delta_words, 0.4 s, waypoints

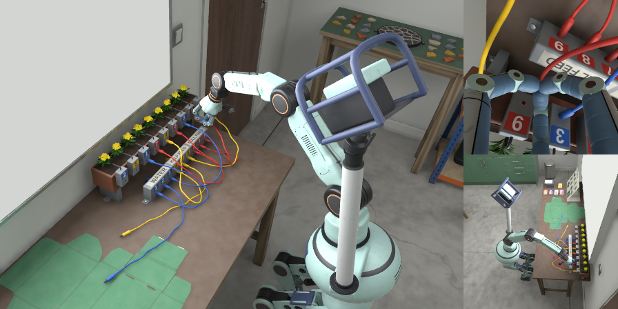R -34 1113 1493, -30 94 18, -52 0 -85, 0, tips 0 -10 134, 4 3 135, -6 4 133. Base. Camera 1228, 5 65 75, 100 -8 0

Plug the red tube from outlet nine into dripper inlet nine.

R left 2 up 3 tipaway 6 tipleft 10 open 6t500514489i480487481m516491484 B500500500
